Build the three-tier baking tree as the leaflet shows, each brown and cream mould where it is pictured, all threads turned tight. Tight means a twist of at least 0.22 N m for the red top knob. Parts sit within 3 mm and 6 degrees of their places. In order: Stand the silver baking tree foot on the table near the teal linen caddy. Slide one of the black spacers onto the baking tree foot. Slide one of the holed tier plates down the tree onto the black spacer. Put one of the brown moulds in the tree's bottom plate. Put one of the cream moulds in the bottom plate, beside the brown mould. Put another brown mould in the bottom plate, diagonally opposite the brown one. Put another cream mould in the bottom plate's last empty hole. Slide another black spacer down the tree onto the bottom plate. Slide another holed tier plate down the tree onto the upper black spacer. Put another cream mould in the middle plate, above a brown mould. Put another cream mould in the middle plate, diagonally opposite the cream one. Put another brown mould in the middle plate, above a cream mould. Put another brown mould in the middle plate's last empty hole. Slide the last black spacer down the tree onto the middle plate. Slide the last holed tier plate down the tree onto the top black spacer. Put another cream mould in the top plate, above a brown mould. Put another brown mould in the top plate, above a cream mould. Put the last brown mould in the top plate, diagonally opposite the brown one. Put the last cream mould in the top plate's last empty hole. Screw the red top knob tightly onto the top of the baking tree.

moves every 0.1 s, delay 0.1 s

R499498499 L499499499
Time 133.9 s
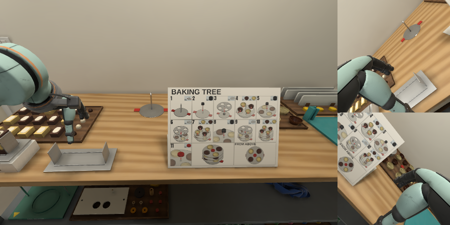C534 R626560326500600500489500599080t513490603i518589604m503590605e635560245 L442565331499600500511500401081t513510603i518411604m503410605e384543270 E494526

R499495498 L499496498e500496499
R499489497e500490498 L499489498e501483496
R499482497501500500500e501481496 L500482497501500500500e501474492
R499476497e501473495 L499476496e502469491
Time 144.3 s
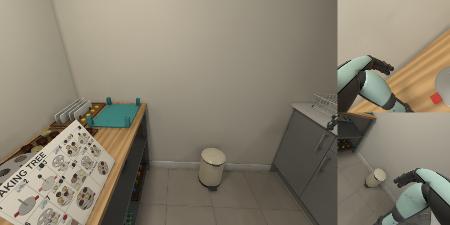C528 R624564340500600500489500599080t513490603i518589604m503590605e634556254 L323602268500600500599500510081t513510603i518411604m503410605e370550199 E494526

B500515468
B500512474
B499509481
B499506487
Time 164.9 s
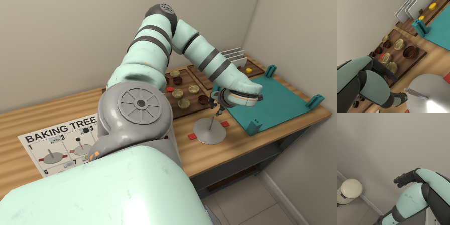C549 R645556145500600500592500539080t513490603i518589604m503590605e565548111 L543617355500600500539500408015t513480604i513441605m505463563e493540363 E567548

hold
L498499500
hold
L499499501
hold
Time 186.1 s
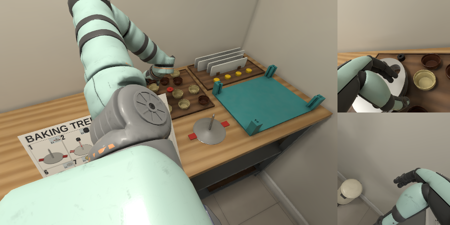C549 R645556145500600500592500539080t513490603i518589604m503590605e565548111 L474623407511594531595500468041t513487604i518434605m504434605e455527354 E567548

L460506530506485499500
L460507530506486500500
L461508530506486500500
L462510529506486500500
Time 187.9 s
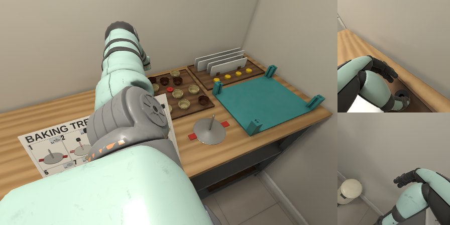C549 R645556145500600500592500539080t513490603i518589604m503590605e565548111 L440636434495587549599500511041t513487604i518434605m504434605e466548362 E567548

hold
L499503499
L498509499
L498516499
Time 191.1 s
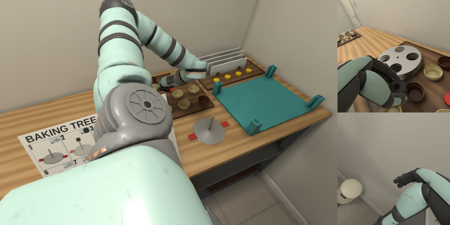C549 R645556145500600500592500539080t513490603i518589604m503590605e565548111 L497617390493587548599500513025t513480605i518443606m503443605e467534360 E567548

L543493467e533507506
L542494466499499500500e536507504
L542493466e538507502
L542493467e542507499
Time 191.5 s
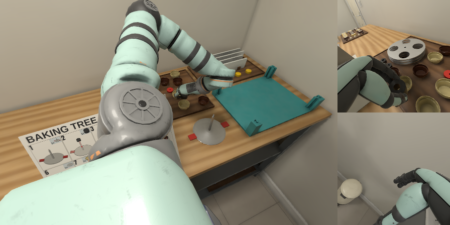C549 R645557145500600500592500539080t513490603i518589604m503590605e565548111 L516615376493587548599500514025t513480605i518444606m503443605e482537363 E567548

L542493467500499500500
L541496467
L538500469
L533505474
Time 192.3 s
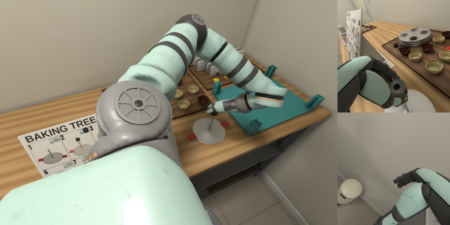C549 R645557145500600500592500539080t513490603i518589604m503590605e564548111 L543617355492587548599500516025t513480605i518444606m503443605e512545359 E567548

hold
L499499500
L499500500t502494499
L499501501499500499500
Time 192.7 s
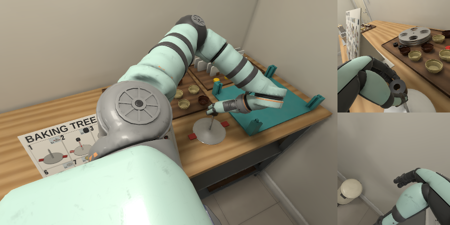C549 R645556145500600500592500539080t513490603i518589604m503590605e565548111 L543617355492588548599500516025t513480605i518444606m503443605e512545359 E567548

L498503501497500498500
L497506501
L498509501
L499511500t499493499
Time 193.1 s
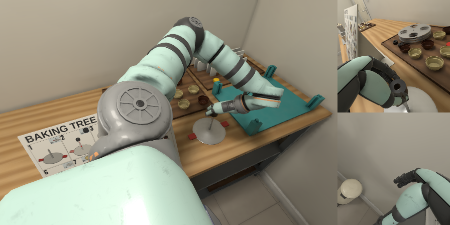C549 R645556145500600500592500539080t513490603i518589604m503590605e565548111 L542620355494589545599499516025t514481605i518444606m503443605e511546359 E567548

L499511500
L499514500
L499520500
L499528500
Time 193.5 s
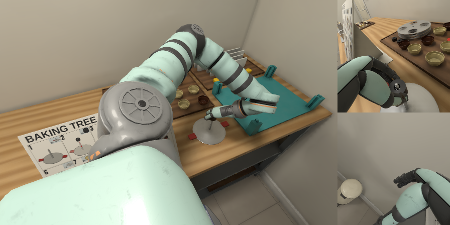C549 R645557145500600500592500539080t513490603i518589604m503590605e565548111 L542626355493589545599499516025t513481605i518444606m503443605e512550359 E567548

L498534500
L499534500
L499530500
L499521500499501499500
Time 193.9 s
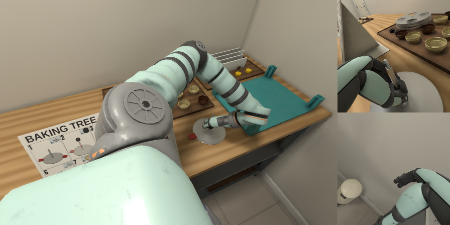C549 R645556145500600500592500539080t513490603i518589604m503590605e565548111 L542641355493589545599499517025t513481605i518444606m503443605e514560357 E567548

L498511500t500495499i499503499
L498504500t500498500i500501500m500501500
Lt500501500i500499500m500499500
Lt500501500i500499500m500498500
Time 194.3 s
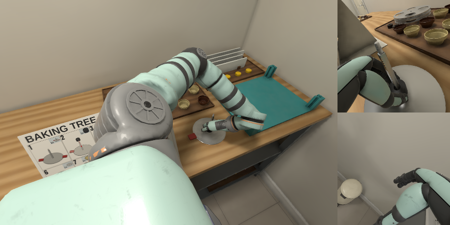C549 R645556145500600500592500539080t513490603i518589604m503590605e565548111 L542646355494589545599499516026t513481605i518443606m503443605e515565356 E567548

Lt500502500i500498500m500498500
Lt500502500i500497500m500497500
Lt500505500i500493500m500494500
Lt500504500
hold
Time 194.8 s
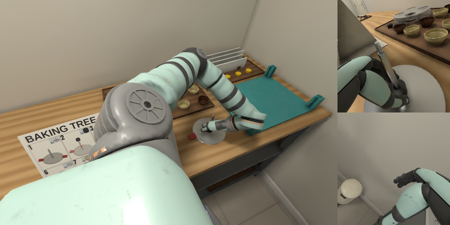C549 R645557145500600500592500539080t513490603i518589604m503590605e565548111 L542646355494589545599499516035t513485605i518437606m503437605e515565356 E567548

Lt500500499
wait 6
L498499501
hold
hold
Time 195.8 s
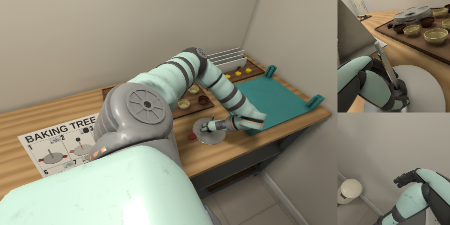C549 R645557145500600500592500539080t513490603i518589604m503590605e565548111 L542646355494589545599499516038t513486604i518435606m503435605e515565356 E567548

hold
L499493500
L499484500
L497472502e494484506
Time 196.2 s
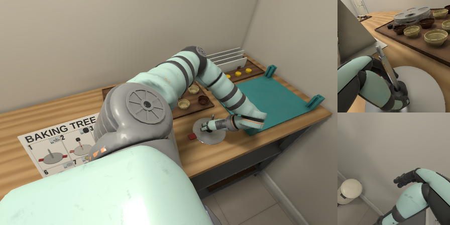C549 R645557145500600500592500539080t513490603i518589604m503590605e565548111 L542644355494589545599499516038t513486604i518435606m503435605e515564356 E567548

L495461503500499500500t500503501i500498500m500497500e490476508
L488455506499496500500t500509501i500492500m500492500e482470510
L480454511497494500500t500514500i500487500m500487500
L471461518496491500500t500516500i500484500m500484500
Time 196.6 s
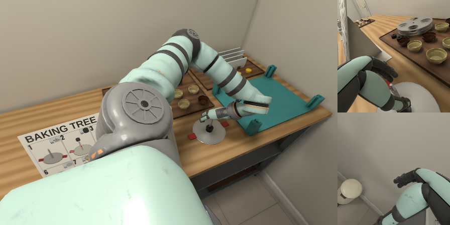C549 R645557145500600500592500539080t513490603i518589604m503590605e565548111 L539627357493590543598498519049t513491605i518430606m503430605e509554360 E567548

L463470523495488500500t500516499i500488500m500484500
L457481525494487500500i500491499
L454491527493486499500
L453498527493486498500
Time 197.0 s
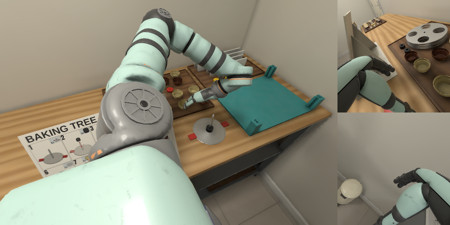C549 R645557145500600500592500539080t513490603i518589604m503590605e565548111 L522617366488593534593499536081t513508604i518414605m503412606e491542364 E567548

L452502526494486498500
L452504524495486498500i500499500
L452506523495486497500
L452508522495487497500
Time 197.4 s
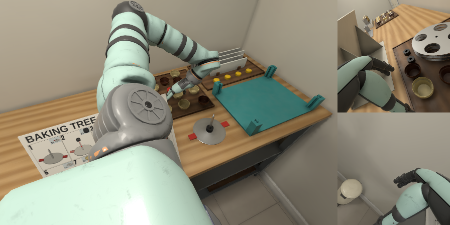C549 R645557145500600500592500539080t513490603i518589604m503590605e565548111 L502618377485596522583500555081t513509604i518413605m503412606e473538362 E567548

L452509522495487496500
L452511522495486496500
L451512521495487496500
L451512520496487495500
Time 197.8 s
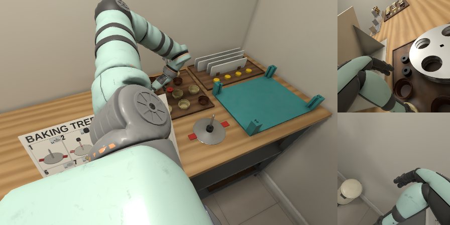C549 R645557145500600500592500539080t513490603i518589604m503590605e565548111 L481624386487599511570501572081t513509604i518412605m503412606e464535360 E567548

L452511520496487495500
L452511520496487495500
L452512519497487496500
L457511517498488496500
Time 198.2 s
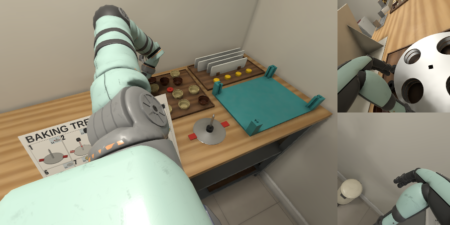C549 R645557145500600500592500539080t513490603i518589604m503590605e565548111 L459630395494600502554502584081t513509604i518412605m503412606e462539360 E567548

L464509515498490496500
L474506510498493497500
L485503506500496498500
L493501502
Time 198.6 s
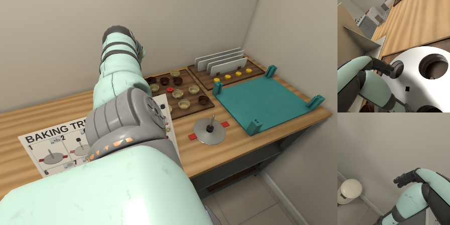C549 R645556145500600500592500539080t513490603i518589604m503590605e566548111 L446634400499600498541502591081t513509604i518412605m503412606e464551361 E567548

L498499500
hold
hold
hold
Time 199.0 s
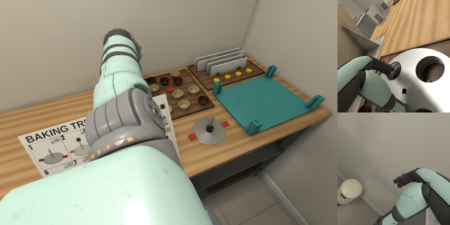C549 R645557145500600500592500539080t513490603i518589604m503590605e565548111 L445634401499600499541501591081t513509604i518412605m503412606e463553361 E567548

hold
hold
L500498499
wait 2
L500504499
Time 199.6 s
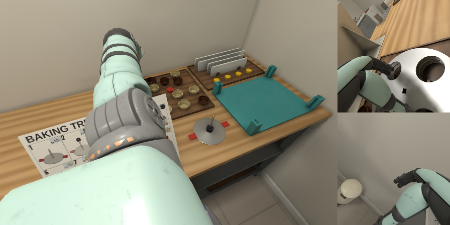C549 R645556145500600500592500539080t513490603i518589604m503590605e565548111 L445634401499600499541501591081t513509604i518412605m503412606e463552361 E567548

L500510499
L500512500
L499510500500501500500
L499506499
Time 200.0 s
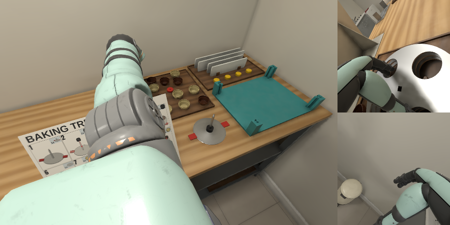C549 R645556145500600500592500539080t513490603i518589604m503590605e565548111 L445638401500600498541502591081t513509604i518412605m503412606e464556361 E567548

L500501499
hold
Lt500494501i500504501m500502500
Lt500492501i500506501m500504500
Lt500493501i500506501m500504500
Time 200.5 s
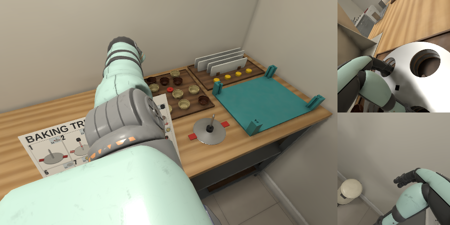C549 R645556145500600500592500539080t513490603i518589604m503590605e565548111 L445640401499600499542502591081t513508604i518413605m503412606e465558361 E567548

Lt499500500i500504500m500504500
Lt500501500i500499500m500504500
Lt500496501i500501500m501500500
Lt501487502i500504501m500501500
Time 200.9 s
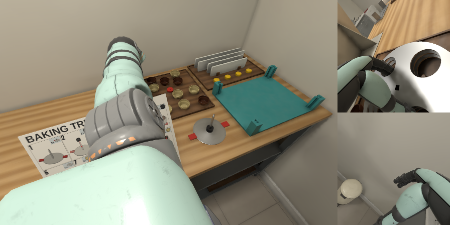C549 R645556145500600500592500539080t513490603i518589604m503590605e565548111 L445640401499600499542502591076t513506604i518418606m503417605e465558361 E567548

Lt500481501i500510501m500503500
Lt500481501i500511501m500505500
Lt500484501m500506501
hold
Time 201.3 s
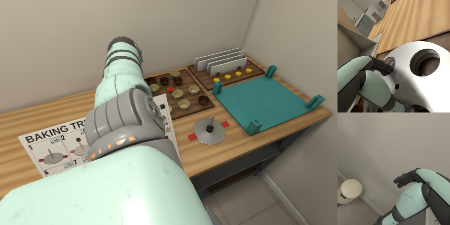C549 R645556145500600500592500539080t513490603i518589604m503590605e565548111 L445640401499600499542502591072t513501605i518418605m504416605e465558361 E567548

Lt501484501m499506500
hold
hold
hold
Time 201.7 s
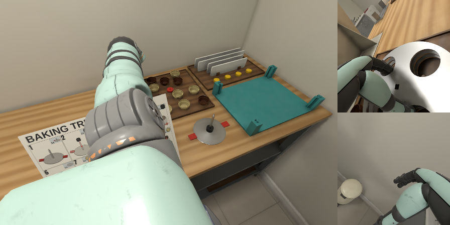C549 R645556145500600500592500539080t513490603i518589604m503590605e565548111 L445640401499600499542502591072t513501605i518418605m504416605e465558361 E567548

hold
L500495500
L499492500
L499490499
L500489499
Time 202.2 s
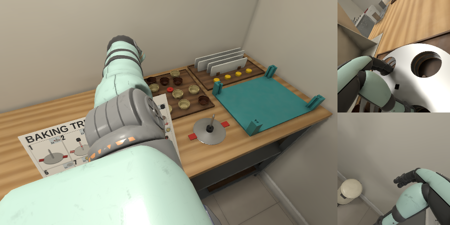C549 R645556145500600500592500539080t513490603i518589604m503590605e565548111 L445638401499600499542502591071t513501605i518418605m504417605e465557361 E567548

L500486499
L501482499
L506475498500502500500
L513467497500505500500
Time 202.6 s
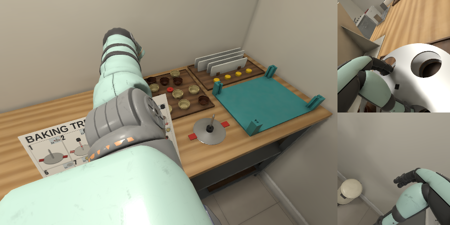C549 R645556145500600500592500539080t513490603i518589604m503590605e565548111 L445633401499600499542501591071t513501605i518418605m504417605e463551361 E567548

L526467494499510500500
L538473492499515500500
L544481492500517500500
L546488491500517500500
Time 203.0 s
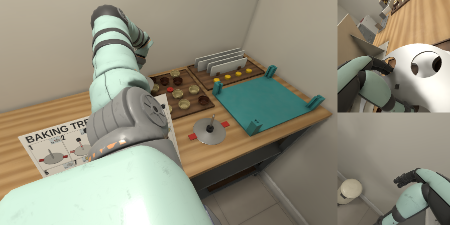C549 R645556145500600500592500539080t513490603i518589604m503590605e566548111 L456621399499600499555502583071t513501605i518418605m504417605e461537359 E567548

L546491491499518500500
L545491492499518500500
L545492492500517499500
L545492491500517499500
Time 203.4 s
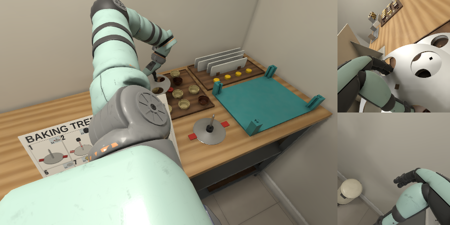C549 R645557145500600500592500539080t513490603i518589604m503590605e565548111 L476616396498600499576502565071t513501605i518418605m504417605e463534359 E567548

L544492489499518500500
L543493487499518500500
L542493486500517499500e519501504
L540493484500517499500
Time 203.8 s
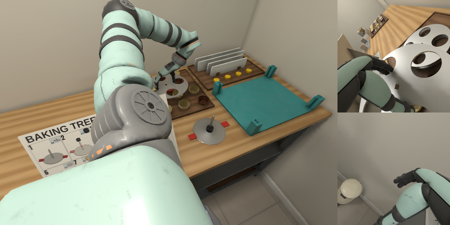C549 R645557145500600500592500539080t513490603i518589604m503590605e565548111 L496614391498600499591502542071t513501605i518418605m504417605e469536361 E567548

L539494481500518500500
L537495478500518500500
L535496475500517500500
L534497472500517500500
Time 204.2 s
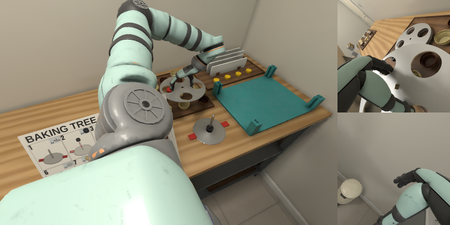C549 R645557145500600500592500539080t513490603i518589604m503590605e565548111 L514612383498600500599502516071t513501605i518418605m504417605e478537363 E567548

L532498469499518499500
L530498467499518499500
L529499466500517500500
L529501466500517500500
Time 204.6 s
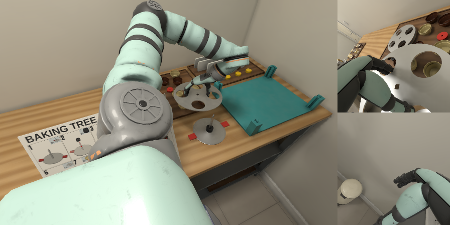C549 R645557145500600500592500539080t513490603i518589604m503590605e565548111 L529611370498600500599502488071t513501605i518418605m504417605e487538363 E567548

L527506469500516500500
L522510475499513500500
L513511485499508499500
L505510493
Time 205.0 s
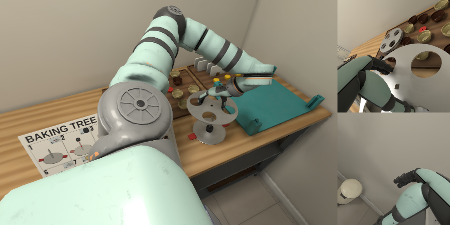C549 R645557145500600500592500539080t513490603i518589604m503590605e565548111 L541614357498600501594503465071t513501605i518418605m504417605e500541362 E567548

L500506498
L498501500500500500500
L498499500
hold
